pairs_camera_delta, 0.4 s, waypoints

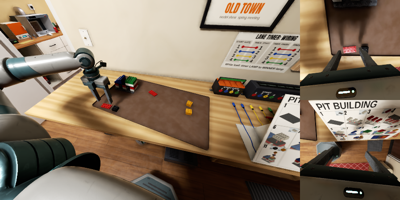R 544 114 233, 0 70 71, 92 28 -27, 128. L -280 1 617, 0 70 72, 97 17 -17, 72. Base. Head 23 46. Camera 500, 0 -70 -71

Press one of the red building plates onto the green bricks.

R: position x=+0 y=+0 z=+0 rotation rx=-0.1 ry=+0.0 rz=+0.0 | L: position x=-4 y=+12 z=+7 rotation rx=-0.2 ry=+1.6 rz=+1.6 | base forward=+0 left=+0 turn_left=+0.0
